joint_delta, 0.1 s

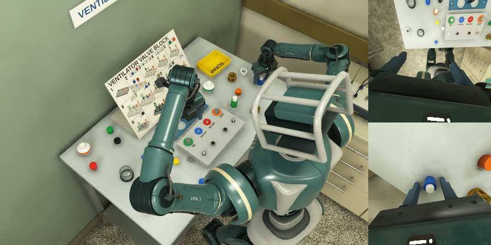R joints 98 57 -121 79 -81 67 -146, 501 -411 23, 0 0 -100, 27 96 0, 50. L joints -7 135 52 110 -32 103 -128, 278 216 432, 0 0 -100, 0 -100 0, 110. Torso joints 406. Base. Camera -213 564 1299, 47 -33 -82, -59 -81 -1

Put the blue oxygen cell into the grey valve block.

R500500500500500500500467 B500500500
